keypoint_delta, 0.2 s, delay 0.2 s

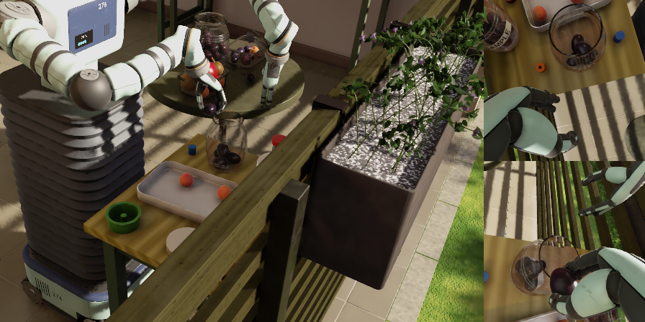R -48 730 1273, -22 97 -9, 93 24 27, 30, tips 14 36 103, 19 80 106, 4 76 106. L 124 720 1413, -6 68 73, -2 -73 68, 50, tips 13 -38 102, 19 -101 98, 3 -99 104. Base. Camera 939, 4 58 82, 100 -8 0

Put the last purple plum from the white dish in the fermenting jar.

R554500534505500498476496490t501509497i500497501m501493499 L500500501500497502501503496t501499500i500500500m500500500 B500500500
